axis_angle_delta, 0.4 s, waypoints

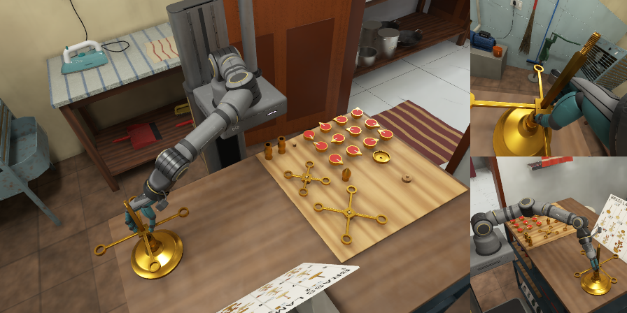R 468 -458 134, 27 -19 -94, -54 -84 2, 27, tips 13 19 104, 18 60 105, 4 58 105. Base. Camera 1013 -363 830, -66 24 -71, 44 89 -12

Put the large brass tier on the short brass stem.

position: 0.0 0.1 -3.5; gripper: 1.2; thumb: 0.1 1.7 -0.4; index: -0.1 -1.5 -0.4; middle: 0.0 -0.4 -0.1
base: 0.0 0.0 0.0
